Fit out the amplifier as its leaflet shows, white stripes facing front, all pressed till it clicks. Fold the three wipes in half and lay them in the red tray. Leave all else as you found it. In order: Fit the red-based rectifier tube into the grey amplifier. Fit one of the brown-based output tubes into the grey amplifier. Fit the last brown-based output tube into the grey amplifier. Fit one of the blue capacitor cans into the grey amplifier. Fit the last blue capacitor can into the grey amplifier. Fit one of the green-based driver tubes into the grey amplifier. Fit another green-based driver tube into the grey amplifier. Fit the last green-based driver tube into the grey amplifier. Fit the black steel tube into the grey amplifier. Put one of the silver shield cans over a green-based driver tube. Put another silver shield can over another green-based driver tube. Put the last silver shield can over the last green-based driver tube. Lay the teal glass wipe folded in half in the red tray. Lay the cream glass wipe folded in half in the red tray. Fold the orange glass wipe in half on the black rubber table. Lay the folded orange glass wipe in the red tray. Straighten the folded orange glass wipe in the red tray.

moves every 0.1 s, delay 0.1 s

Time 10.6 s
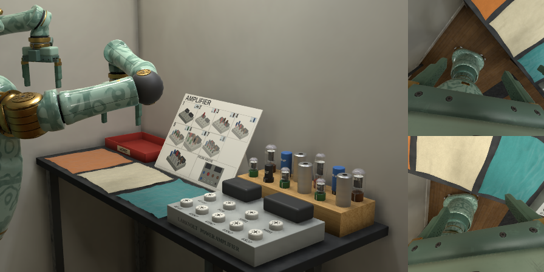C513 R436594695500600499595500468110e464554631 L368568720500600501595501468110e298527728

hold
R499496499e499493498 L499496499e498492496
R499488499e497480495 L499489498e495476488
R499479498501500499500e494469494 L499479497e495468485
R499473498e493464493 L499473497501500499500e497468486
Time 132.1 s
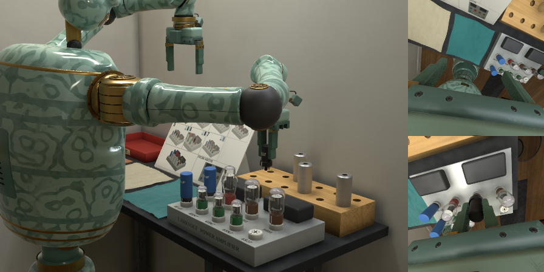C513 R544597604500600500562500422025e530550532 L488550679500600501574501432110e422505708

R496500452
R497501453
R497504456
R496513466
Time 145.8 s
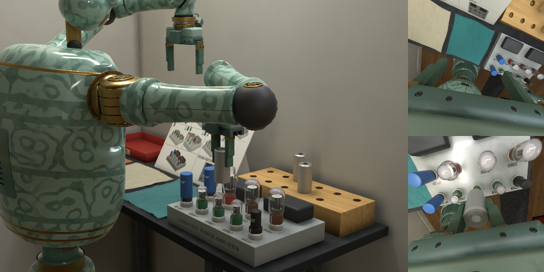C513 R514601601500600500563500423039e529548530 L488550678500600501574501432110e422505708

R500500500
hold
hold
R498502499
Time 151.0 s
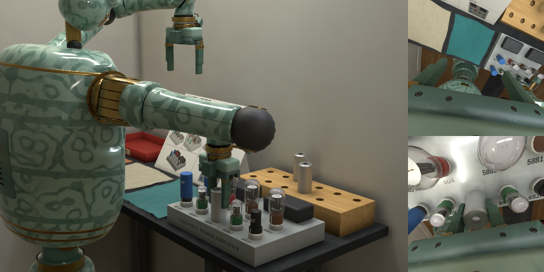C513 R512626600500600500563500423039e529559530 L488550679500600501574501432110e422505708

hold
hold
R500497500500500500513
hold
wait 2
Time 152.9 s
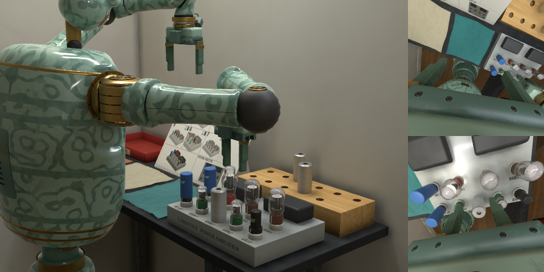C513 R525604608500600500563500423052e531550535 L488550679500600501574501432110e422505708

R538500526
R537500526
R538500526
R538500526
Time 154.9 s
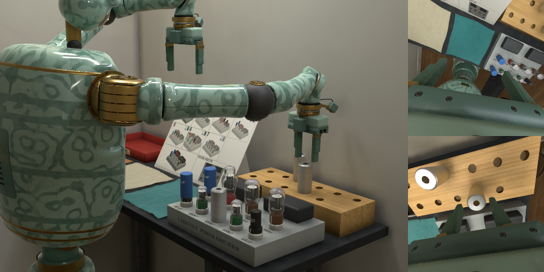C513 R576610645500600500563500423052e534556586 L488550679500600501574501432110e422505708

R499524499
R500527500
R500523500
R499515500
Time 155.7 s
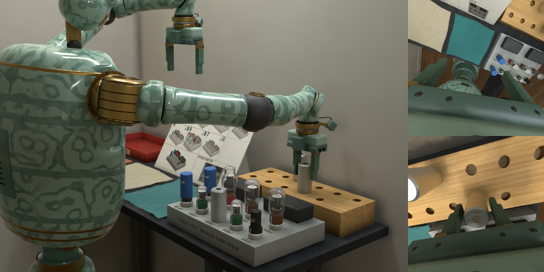C513 R576623645500600500563500423052e533562587 L488550679500600501574501432110e422505708

hold
R500499499500500500492
hold
R499500500500500499492
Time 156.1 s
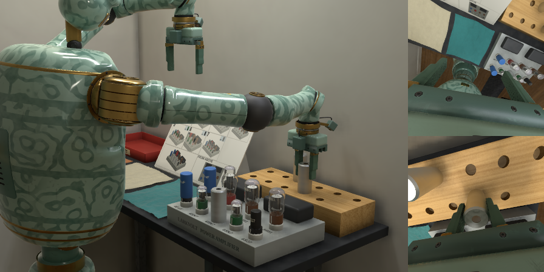C513 R576622645500600500564500423040e533562587 L488550679500600501574501432110e422505708

hold
R500500500500500500492
R500500500
hold
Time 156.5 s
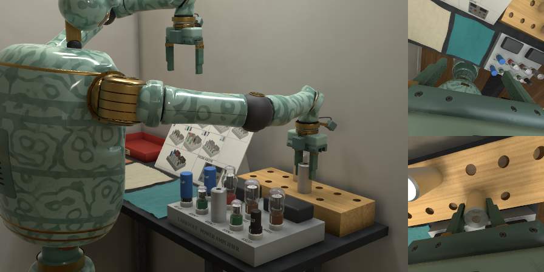C513 R576623645500600500563500423040e533562587 L488550679500600501574501432110e422505708

hold
R499494499
R498487499
R494480497e504487490
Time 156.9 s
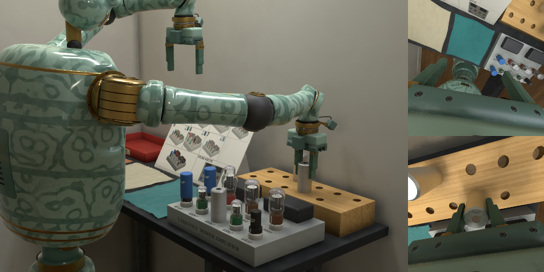C513 R575620645500600500563500423040e534561586 L488551679500600501574501432110e422505708

R488477495
R481473492
R475470489
R471469487
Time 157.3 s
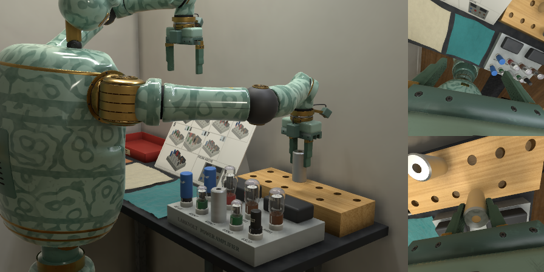C513 R570611643501600500563500423040e535556580 L488551679500600501574501432110e422505708

R470468486
R470468486
R470469486
R468473486
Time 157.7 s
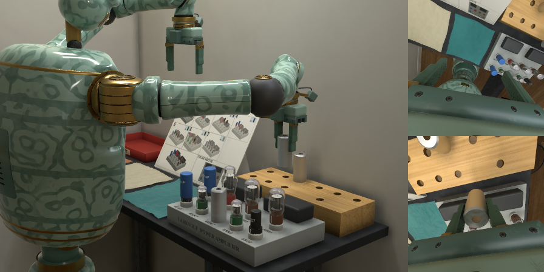C513 R556597636501600501564500423040e537547567 L488551679500600501574501432110e422505708

R466478486
R462486486
R459495486
R457499485
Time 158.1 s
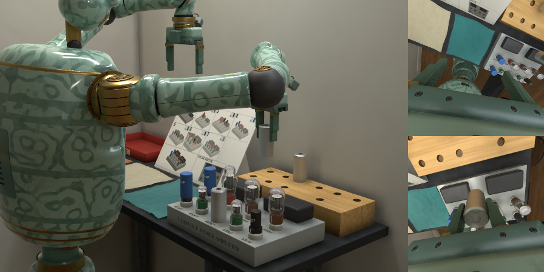C513 R544591631501600500564500423040e537543560 L488550679500600501574501432110e422505708

R456500485
R457500485
R457500485
R457500485
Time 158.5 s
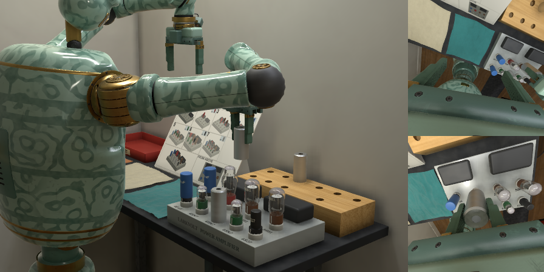C513 R526591624501600500563500423040e536541554 L488550679500600501574501432110e422505708

R458500485
R460503486
R464508487
R474516490
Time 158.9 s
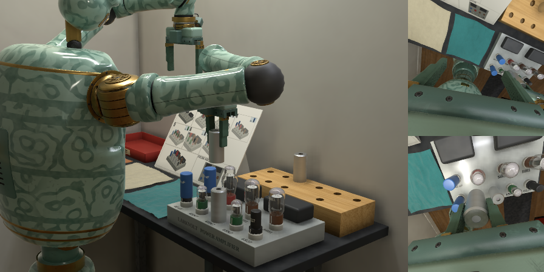C513 R508592618501600500564500423040e535539551 L488550679500600501574501432110e422505708

R484521492
R492519495
R495514496
R497507498
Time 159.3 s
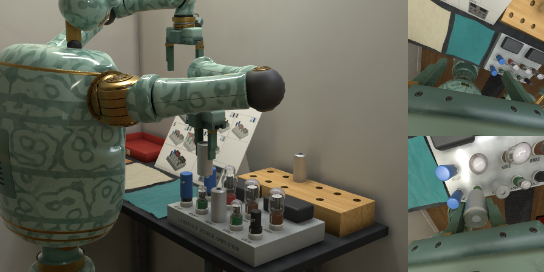C513 R503600615500600500564500423040e535543551 L488550679500600501574501432110e422505708

hold
R500500500
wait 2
R498502499
R497506498
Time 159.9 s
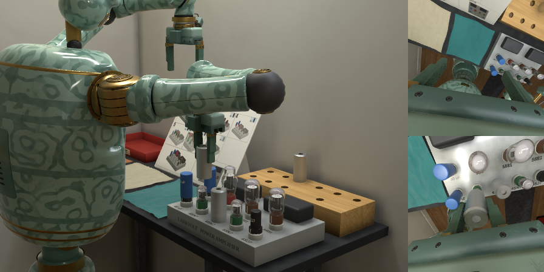C513 R503601615500600500564500423040e535543550 L488550679500600501574501432110e422505708

R496511496
R496514495
R497515497
R499516499
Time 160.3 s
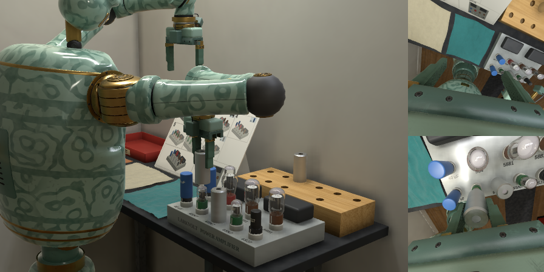C513 R502605614500600500564500423040e535546550 L488550679500600501574501432110e422505708

R499517500
R500517500
R500516500500500500500
R500516500
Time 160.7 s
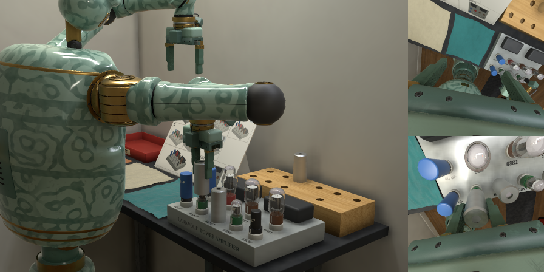C513 R502612613500600500564500423040e536550550 L488550679500600501574501432110e422505708

R500516500
R500514500
R499510500
R499507499
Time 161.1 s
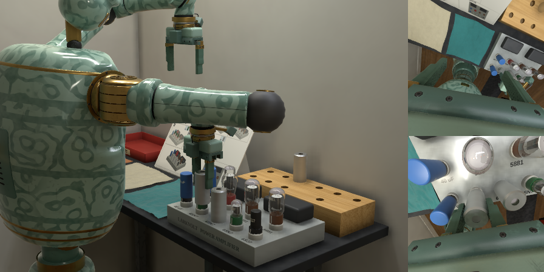C513 R502619613500600500563500423040e536555551 L488550679500600501574501432110e422505708

hold
R500501500
hold
R499500500
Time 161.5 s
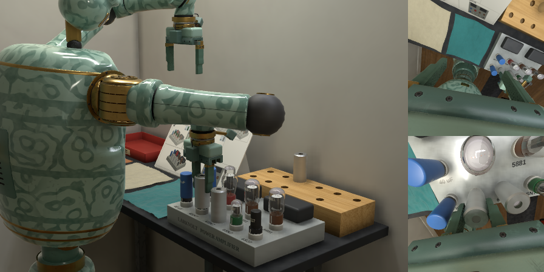C513 R502621613500600500564500423040e536556551 L488550679500600501574501432110e422505708

hold
R499502499
R500504500
R500505500
R500504500
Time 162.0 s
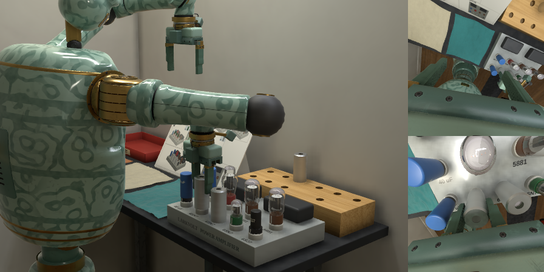C513 R502622613500600500564500423040e536557551 L488550679500600501574501432110e422505708

R499504499
R499504499
hold
hold
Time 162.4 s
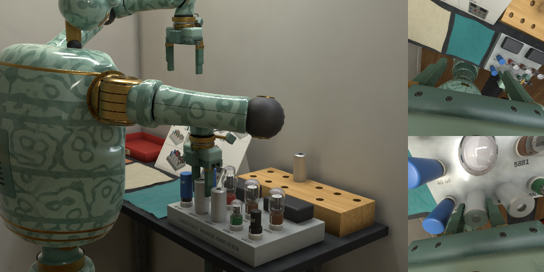C513 R501624613500600500564500423040e536558551 L488550679500600501574501432110e422505708

hold
R500501500
R500503500
R500504500
R500504500
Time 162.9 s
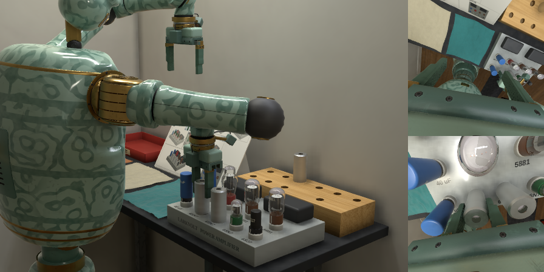C513 R502625613500600500564500423040e535558551 L488550679500600501574501432110e422505708

R500504500
R500505500
R500507500
R500508500
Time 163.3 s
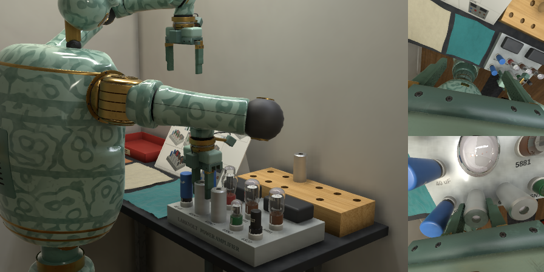C513 R502625613500600500564500423040e535559551 L488550678500600501574501432110e422505708

R500510500
R500511500
R500512500
R500513500
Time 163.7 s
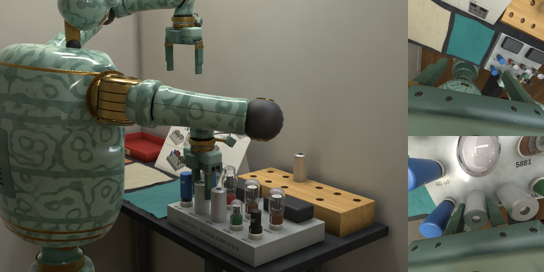C513 R502626613500600500563500422040e535559551 L488550678500600501574501432110e422505708

hold
hold
hold
R499504499
R499500499
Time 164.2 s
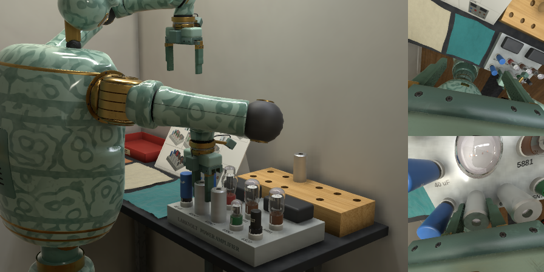C513 R502627613500600500563500422040e535560551 L488550678500600501574501432110e422505708

R499498500
R499497500
hold
hold
R499496500500499500512
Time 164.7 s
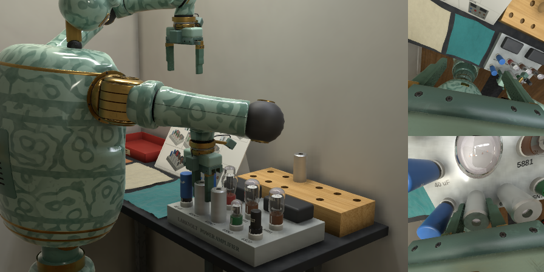C513 R502627613500600500563500422040e535560551 L488550679500600501574501432110e422505708

hold
hold
R500500499
hold
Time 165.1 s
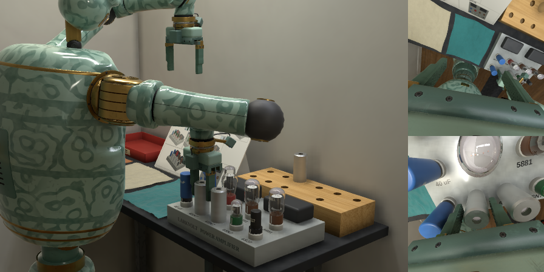C513 R501626613500600500563500423052e535559551 L488550679500600501574501432110e422505708

hold
hold
R499491500
R499482500
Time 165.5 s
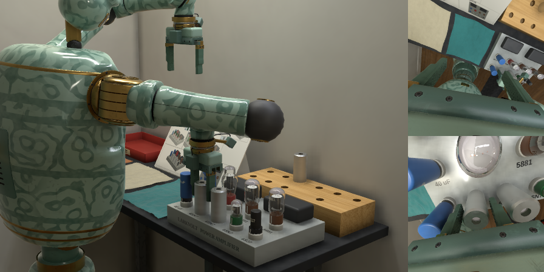C513 R502625613500600500564500423052e535558551 L488550679500600501574501432110e422505708

R499471500e501486499
R500463500
R501459501
R505461503
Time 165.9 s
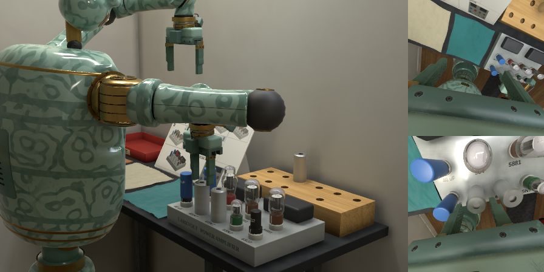C513 R502613613500600501564500423052e536553550 L488550679500600501574501432110e422505708

R516471510
R527484516
R536493521
R539498524
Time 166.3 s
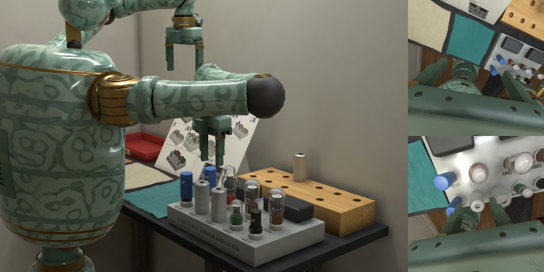C513 R512603620500600500563500423052e536546552 L488550679500600501574501432110e422505708

R540500524
R541500525
R541500525
R541500525
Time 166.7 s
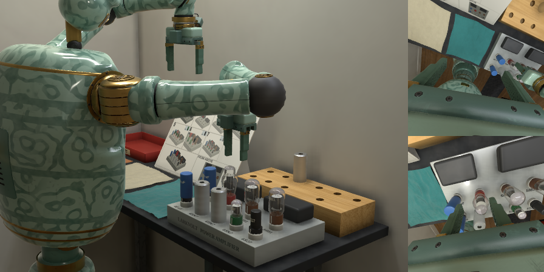C513 R526603629500600500564500423052e537547557 L488550679500600501574501432110e422505708

R541501524
R541502524
R541502524
R539503524
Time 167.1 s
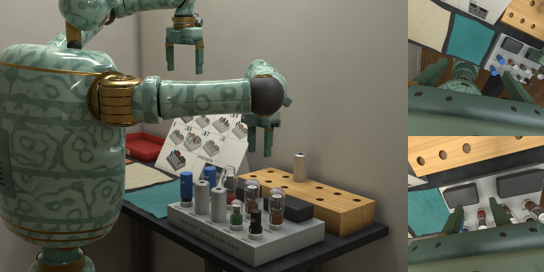C513 R543604639499600500564500423052e537548567 L488550679500600501574501432110e422505708

R538503523
R535503522
R528502517
R520501512
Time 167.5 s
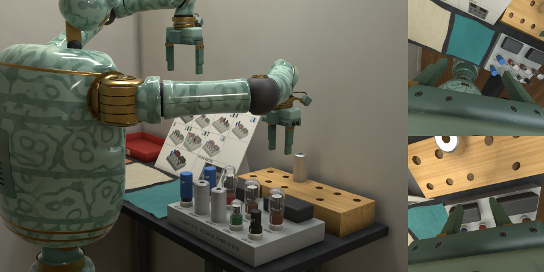C513 R560605650499600500564500423052e535550582 L488551679500600501574501432110e422505708

R511501506
hold
hold
hold
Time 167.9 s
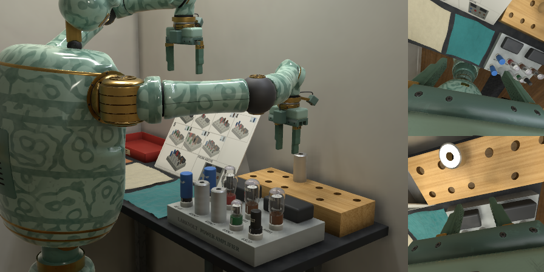C513 R562605651500600500564500423052e535551585 L488550679500600501574501432110e422505708

B501501500
B505505501
B511509502
B515513503
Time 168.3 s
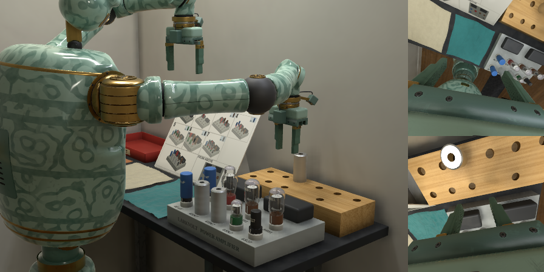C513 R563605654500600500564500423052e535551588 L488550681500600501574501433110e423505711

B517514503
B516513503
B513510502
B507506501
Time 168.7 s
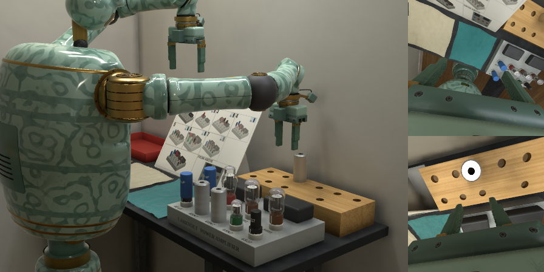C513 R564605664500600500564500423052e537551597 L489551691500600501574500433110e423505719

hold
hold
hold
hold
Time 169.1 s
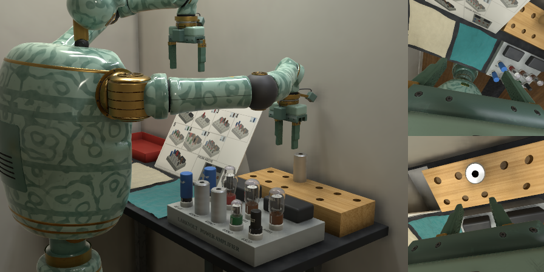C513 R564605664500600500564500423052e537551598 L489550691500600501574501433110e423505720

hold
hold
hold
R503501502
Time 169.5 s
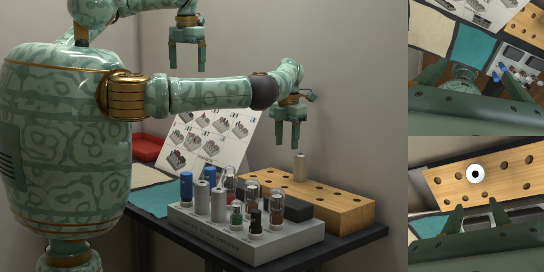C513 R564605664500600500564500423052e537551598 L489550691500600501574501433110e423505720

R508502504
R513503507
R516504508
R517505509500501500500
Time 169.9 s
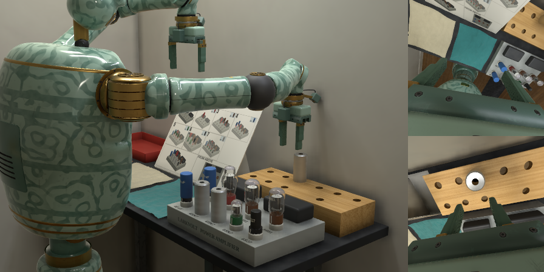C513 R568606667500600500564500423052e536552601 L489550691500600501574501433110e423505720

R517505509
R515503508
R511502506
hold
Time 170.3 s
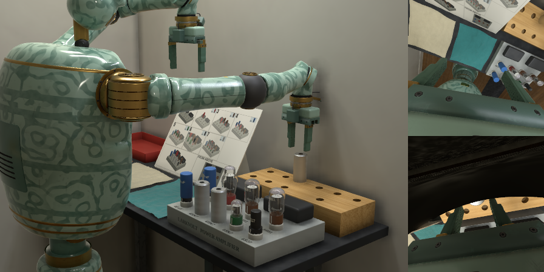C513 R575609670499600500564500423052e530553614 L489551691500600501574501433110e423505720

hold
hold
R501506500
R501512500
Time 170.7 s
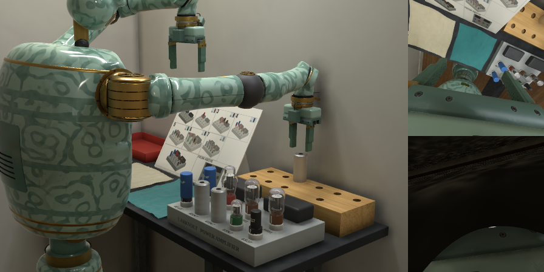C513 R576609671500600500564500423052e530553615 L489550691500600501574501433110e423505720

R501517500
R500519500
R500520500
R500520500
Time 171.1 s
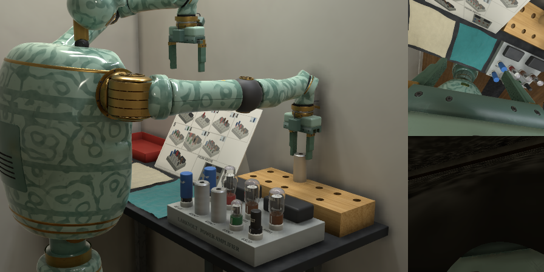C513 R576616671500600500564500423052e529556616 L489550691500600501574501433110e423505720

R500515500
R499511500
hold
hold
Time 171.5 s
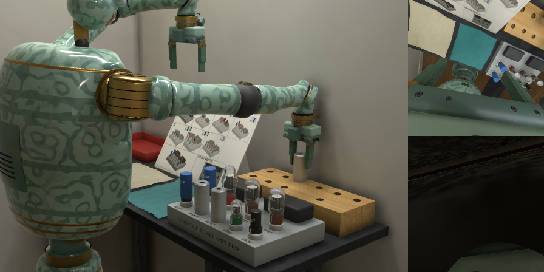C513 R576623671500600500564500423052e528560617 L489550691500600501574501433110e423505720

R500499500
hold
hold
R500499500500500500492
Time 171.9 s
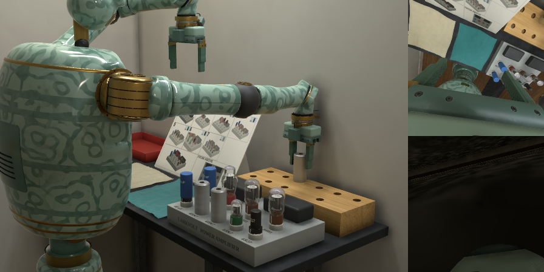C513 R576623671500600500564500423052e528560618 L489550691500600501574501433110e423505720

hold
R499499500500500500492
hold
R500500499500500500492
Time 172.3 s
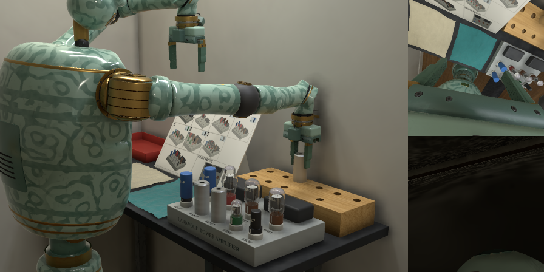C513 R576622671500600500564500423040e528560618 L489550691500600501574501433110e423505720

hold
R499499499500500499492
hold
hold
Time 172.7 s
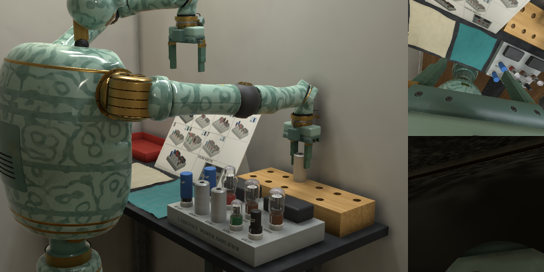C513 R576622671501600499564499423040e529560616 L489551691500600501574501433110e423505720

hold
hold
R499494500
R498487498
R495482493
